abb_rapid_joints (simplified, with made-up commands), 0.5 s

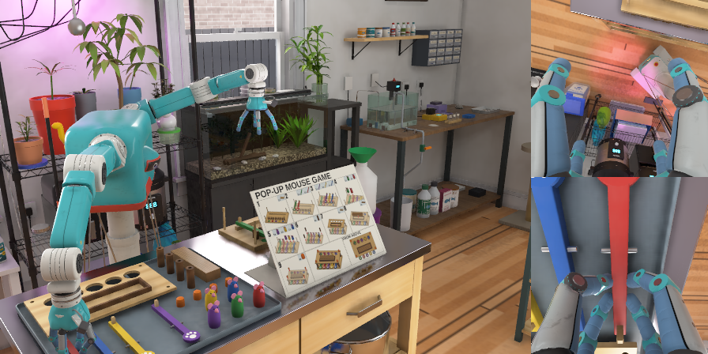R joints 23 102 -117 43 5 60 -79, 31 -855 937, -2 1 -100, -98 21 2, 21, tips 0 -17 122, 17 0 123, 0 17 122, -17 0 123. L joints 107 29 -71 53 -77 105 -42, 541 94 1226, 0 0 -100, 0 -100 0, 126, tips 0 73 123, 73 0 123, 0 -73 123, -73 0 123. Torso joints 512. Base. Camera 351 -1854 1625, 11 95 -29, 99 -12 -2
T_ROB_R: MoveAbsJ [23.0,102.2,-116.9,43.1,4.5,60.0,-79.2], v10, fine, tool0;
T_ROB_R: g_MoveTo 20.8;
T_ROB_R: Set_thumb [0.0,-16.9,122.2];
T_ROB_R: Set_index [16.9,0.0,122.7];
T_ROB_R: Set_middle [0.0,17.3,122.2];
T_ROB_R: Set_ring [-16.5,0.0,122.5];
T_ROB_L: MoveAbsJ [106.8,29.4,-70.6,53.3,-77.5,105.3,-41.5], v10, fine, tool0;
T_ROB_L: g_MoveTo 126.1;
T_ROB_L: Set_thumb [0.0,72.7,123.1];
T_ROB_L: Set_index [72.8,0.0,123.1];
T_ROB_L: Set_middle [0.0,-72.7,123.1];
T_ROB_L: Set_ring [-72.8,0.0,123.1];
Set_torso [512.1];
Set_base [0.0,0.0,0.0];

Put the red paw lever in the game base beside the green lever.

T_ROB_R: MoveAbsJ [30.8,115.5,-109.3,51.0,-13.6,64.9,-71.2], v200, fine, tool0;
T_ROB_R: g_MoveTo 5.8;
T_ROB_R: Set_thumb [0.0,-5.0,116.1];
T_ROB_R: Set_index [-2.7,0.0,112.1];
T_ROB_R: Set_middle [0.0,0.3,113.2];
T_ROB_R: Set_ring [2.3,0.0,112.0];
T_ROB_L: MoveAbsJ [106.8,29.4,-70.6,53.4,-77.5,105.3,-41.5], v10, fine, tool0;
Set_base [-0.2,0.0,0.0];
